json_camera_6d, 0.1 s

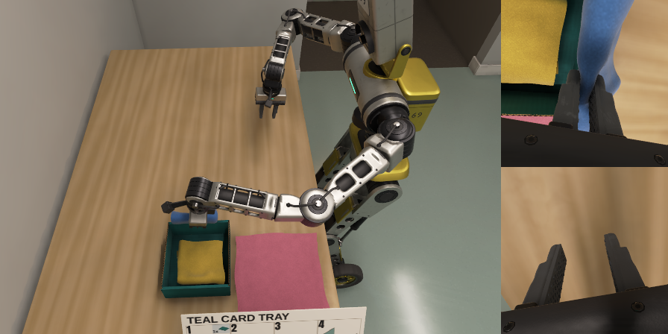R 67 -206 1467, -8 61 79, -99 0 -10, 40. L -157 151 1117, -14 43 89, -1 -90 43, 11. Base. Camera 1128, 0 -61 -79
{"right": {"position": [0.067, -0.206, 1.467], "rotation": [0.061, 0.792, -0.608, -0.995, -0.002, -0.102], "gripper": 0.040}, "left": {"position": [-0.157, 0.151, 1.117], "rotation": [-0.990, -0.054, -0.131, -0.008, -0.901, 0.433], "gripper": 0.011}, "base": [0.000, 0.000, 0.000]}

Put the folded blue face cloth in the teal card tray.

{"right": {"position": [0.067, -0.206, 1.467], "rotation": [0.061, 0.792, -0.608, -0.995, -0.002, -0.102], "gripper": 0.040}, "left": {"position": [-0.157, 0.172, 1.113], "rotation": [-0.989, -0.056, -0.139, -0.008, -0.908, 0.419], "gripper": 0.006}, "base": [0.000, 0.000, 0.000]}
